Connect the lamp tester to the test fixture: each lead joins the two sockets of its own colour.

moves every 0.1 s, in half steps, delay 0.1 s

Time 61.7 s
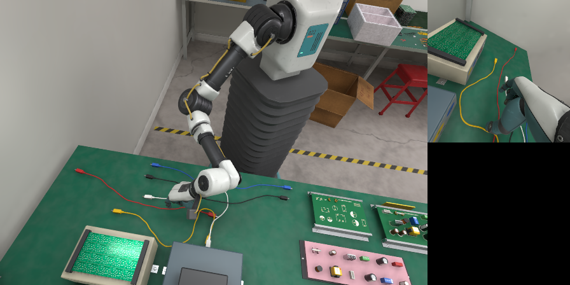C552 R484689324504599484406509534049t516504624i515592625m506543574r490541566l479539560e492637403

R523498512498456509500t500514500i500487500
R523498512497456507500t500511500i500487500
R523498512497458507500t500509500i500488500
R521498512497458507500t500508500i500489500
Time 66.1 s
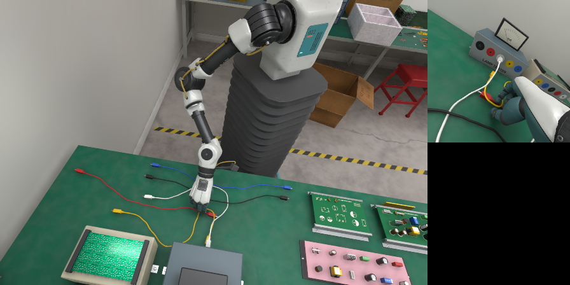C552 R505711336505598481473483405001t515535625i516558626m506543575r490541566l479539559e485637438

Rt500506500i501494500
Ri500494500
Rt499505500i500493499
Rt500508499i501493498
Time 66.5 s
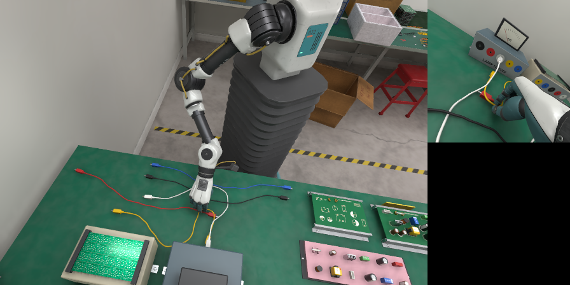C552 R505711336505598481473483405000t515539625i516554626m506543575r490541566l479539559e485637438

hold
Rt500506498m500500499
Rt501511496i502488496m500500498r500500499l500500499
Rt501516494i503482494m500500497r500500497l501500497
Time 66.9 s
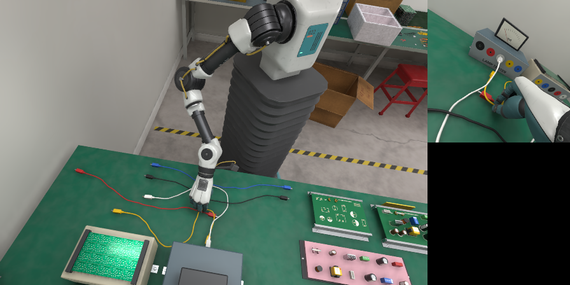C552 R505711336505598481473483405000t515539626i517553626m506543574r490541566l478539559e485637438

Rt501519493i503481493m500500497
Rm500500497r500500497
R504498499m500500497r500500497l501500498
Rm500500497l500500498
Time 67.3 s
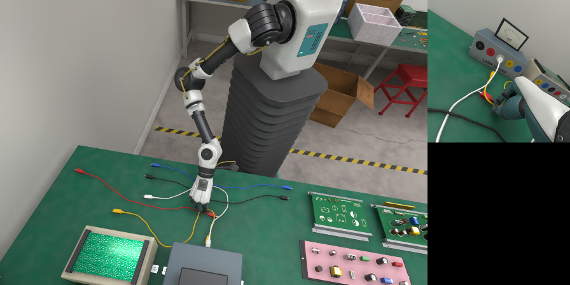C552 R505711336505598481473483405000t515539626i516553626m506543570r490540562l479539556e485637438

Rm500500497r500500497l500500498
Rm500500497r500500497l500500498
Rm500500497l500501498
Rm500500497r500501497l500501498
R498492498m500500497l500501498
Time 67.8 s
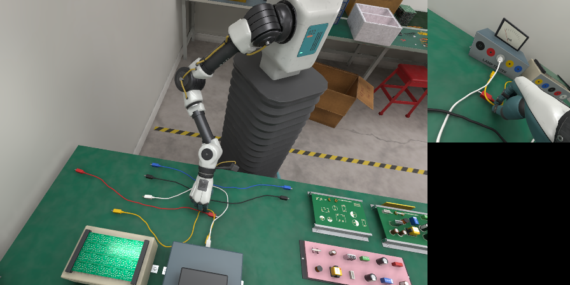C552 R505712336505598481473483405000t515539626i516553626m506544566r490540558l479540553e485637438

R493486497500502500500m500501498
R483478497500508500500m500501498r499501499l500501499
R473476497502514502500
R457478498503524504500m500501499r499502499
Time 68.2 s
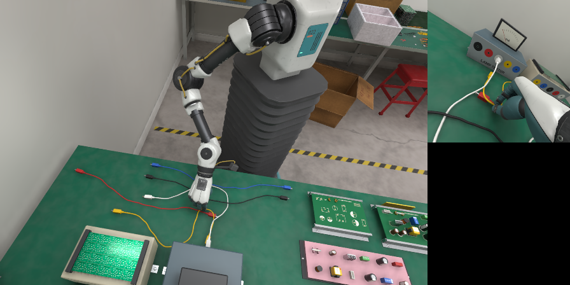C552 R503709335504598481470483406000t515539626i516553626m506544563r490541556l478541551e482634437

R449482497503530506500
R443486499503536507500
R443488499503536507500
R444490496503536506500
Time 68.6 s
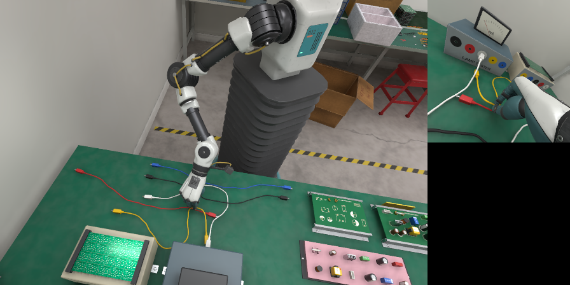C552 R492706335497598483451484414000t515539626i516553626m506545562r490543556l478541551e478630434

R442492495503534506500
R442492495503534506500i503482493
R444492494503532506500
R453492497503528506500
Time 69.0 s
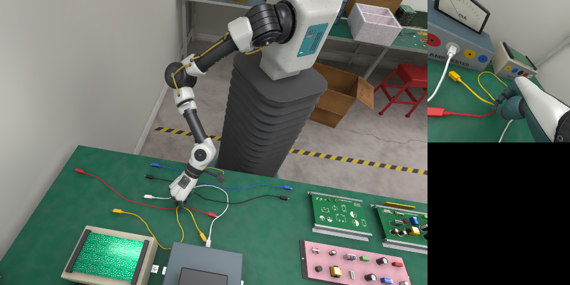C552 R480705335491599486434484427000t517539626i519553626m506545562r490543556l478541551e477629430

R465494496503522504500
R482496499
R494496499500504502500
hold
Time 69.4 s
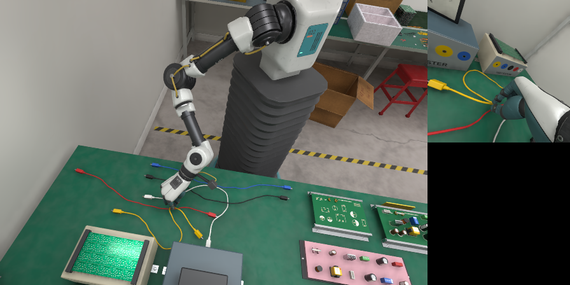C552 R473704335488599489425483436000t519539626i522553627m506545562r490543556l478541551e477628428

hold
hold
R500506502
R497514505
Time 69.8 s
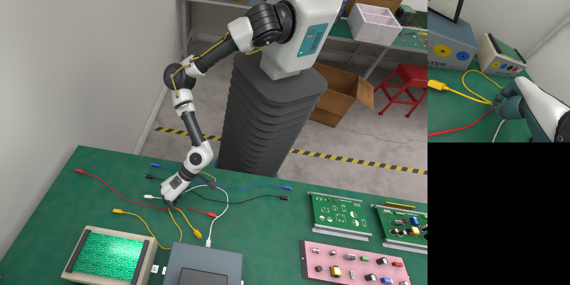C552 R473704335487599489426483436000t519539626i522553627m506545562r490543556l478541551e477628428

R491524508
R489526508
R491526508
R493520507
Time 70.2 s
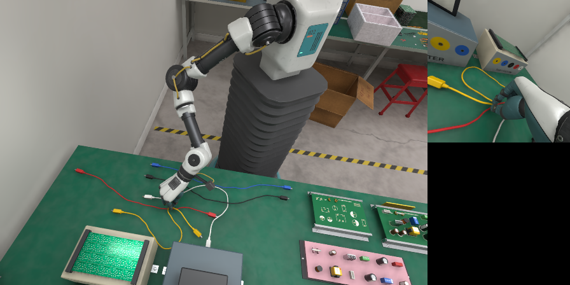C552 R471709336487599489426483435000t519539626i522553627m506545562r490543556l478541551e480632430

R496510503
hold
hold
hold
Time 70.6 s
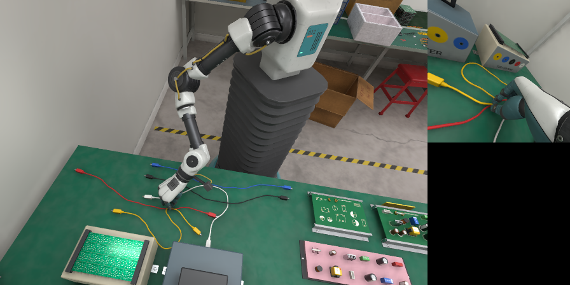C552 R471712337487599489426483435000t519539626i522553627m506545562r490543556l478541551e480633430

Rt497516494i497484493m500500501r500500501
Rt496505497i496494497m500499505r501498503l500499501
Rt497492499i497507499m500498510r500499505l501498506
Rt500487499i499513499m500500508r500498506l501498505
Rt500486500i498515499m500500506
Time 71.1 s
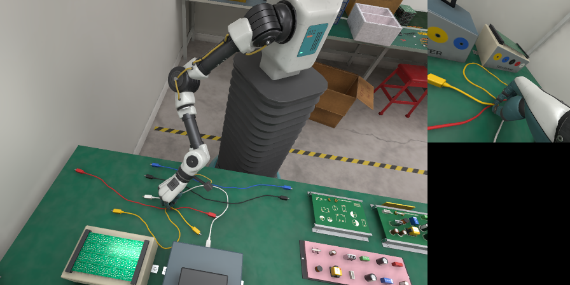C552 R471712337487599489426483435000t515538625i517554626m506544567r490541559l478540553e480633430

Rt500491500r500500502l500500502
Rt500497500i499504500r500500502l500500502
Ri499500500m500500501r500500502
Ri500499500r500500502l500500502
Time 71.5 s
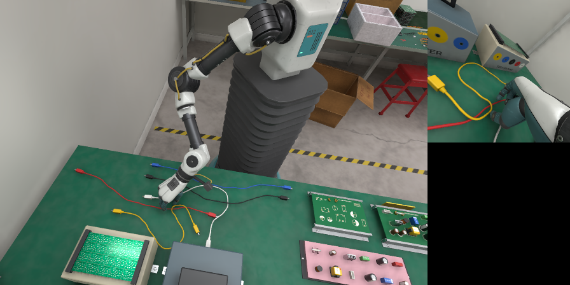C552 R471712337487599489426483435016t515526624i515569625m506544573r490541564l478539558e480633430

Ri500499500m500500501r500500502
R502492500
R502486500
R506472497
R511458496498500498500
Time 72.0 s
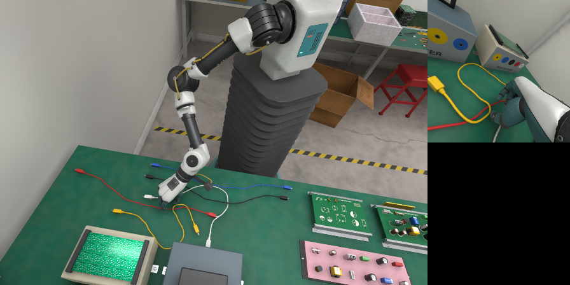C552 R471710337487599489426483435015t515526624i515568625m506544574r490541566l478539559e479631430

R519448492497500496500
R521448490497500496500
R519460490497500496500
hold
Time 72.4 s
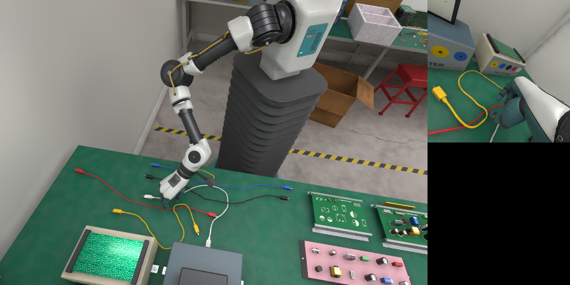C552 R473701335489599487425483436015t515526624i515568625m506544574r490541566l478539559e473622427

hold
hold
hold
Rt500496501i500505502m500500505
Rt499485502i500518502m499503521
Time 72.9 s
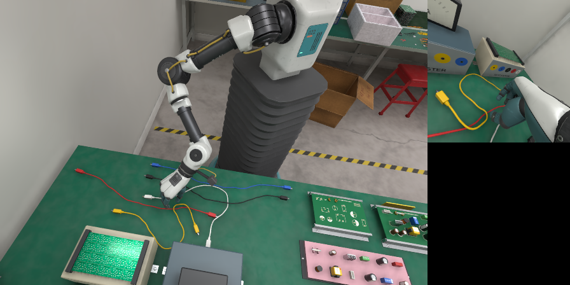C552 R474700335490599486425483436016t515525625i515569626m506544575r490541566l478539559e472622426

Rt500472501i503528501m498523542
Rt500467498i506530498m497554545
Rt500475497i505521497m500553530
Ri506511497m502541510
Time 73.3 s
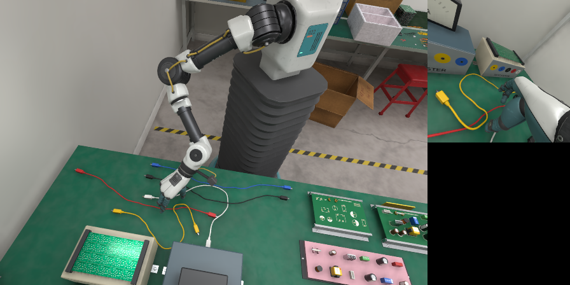C552 R474700335490599486425483436077t515496625i519599626m504576622r490541566l478539559e472622426

Rm503519500
hold
hold
Rm500501500
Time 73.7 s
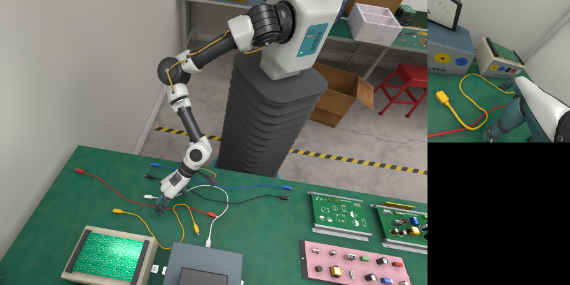C552 R474700335490599486425483436096t515488623i523603625m506606625r490541566l478539559e472622426

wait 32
R517492491499504496500t500504501i500498500m500498500
R532486478498512490500t500517501i500489500m500488500
R556480461495522485500
R570482450494528481500t500514500i500493499m500488500
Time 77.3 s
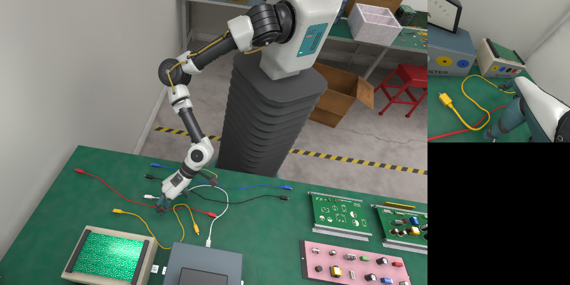C552 R478699332493599485421486440085t515497624i523596627m506600625r490541566l478539559e475626425

R578496447494532477500t500513500i500492499m500488500
R574514449496530476500t500515500i500488500m500488500
R558528463496526480500t500516500i500488500m500488500
R538528477497518486500t500512500i500488500m500488500
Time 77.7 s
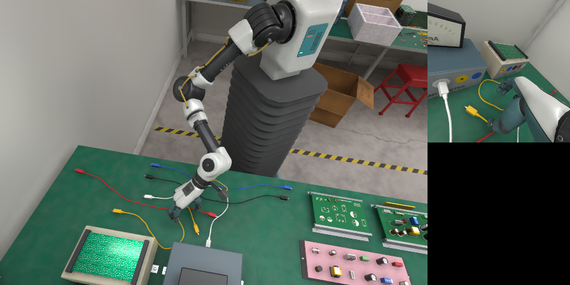C552 R492700322505598482410497457054t515515624i523584625m506585625r490541566l478539559e492642419

R517518491t500508500i500488500m500488500
Rt500501500i500489500m500489500
Rt500501500i500495500m500495500
Rt500499500i501500500m500499500
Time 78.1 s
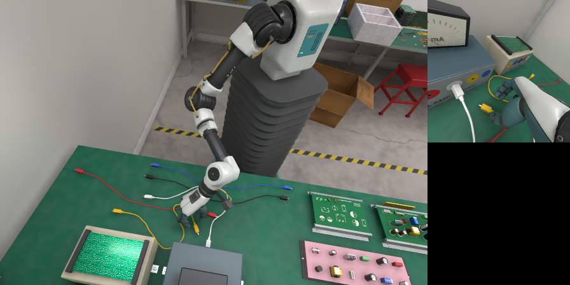C552 R495703320508598480407500463032t515524624i523570625m506571625r490541566l478539559e496645417

Rt501513497i500495499m500495498r500500499l501500499
Rt500502500i500498500m500498500r500499500l501500500
Rt501514496i499491498m500492497r500500499l501500499
Rt500495502i500501501m500501501r500500501l500500501
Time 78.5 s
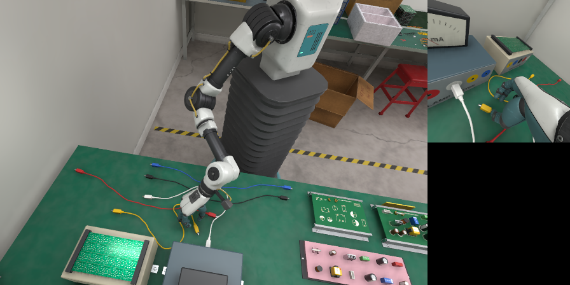C552 R495703320508598480407500463023t515530623i523567625m506567625r490540565l479539559e496645417

Rt500495501
hold
R500496500i500502500
Rt500499500
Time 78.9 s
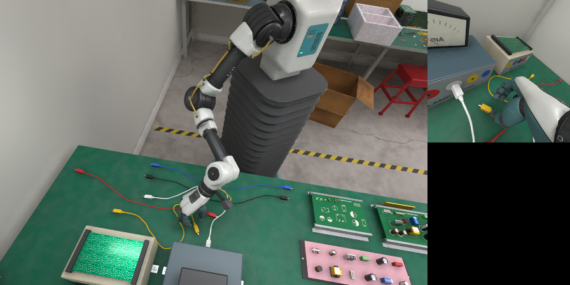C552 R495703320508598480407500463027t515526624i523568626m506568625r490541566l479539560e496645417

hold
R504506499
R507522495
R508538490
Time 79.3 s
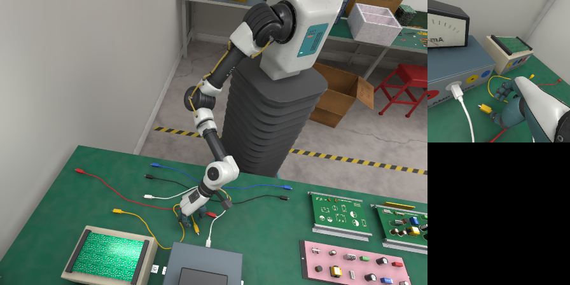C552 R495704320508598480407500463028t515525624i523568625m506568625r490541566l479539560e497646417

R508544490
R507538495
R504524497
R502514502
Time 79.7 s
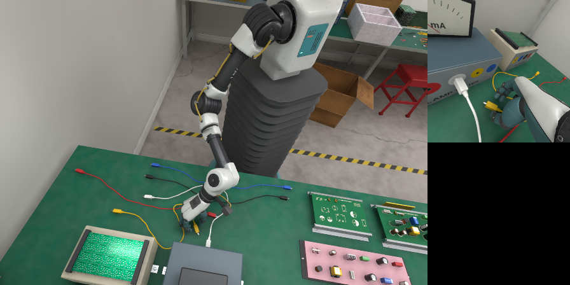C552 R496712318508598480407500463028t515525624i523569625m506568625r490541566l479539560e504649416

hold
hold
R502500502500500498500
hold
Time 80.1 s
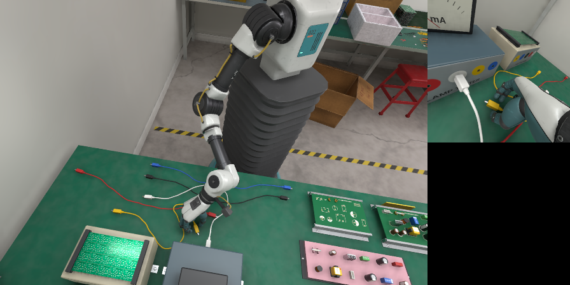C552 R496713318508598480407500463028t515525624i523569625m506568625r490541566l479539560e504649416

hold
Rt500504500i500495500m500496501
hold
Rt500504500i500495500m500496500
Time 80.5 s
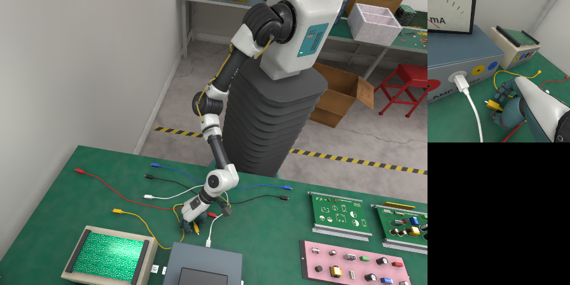C552 R496713318508598480407500462025t515527624i523566626m506567625r490541566l479539560e504649416

Rt500504500i500494500m500495500
Ri500495500m500495500
Rt500503500i500494500m500495500
Rt500504500i500495500m500495500
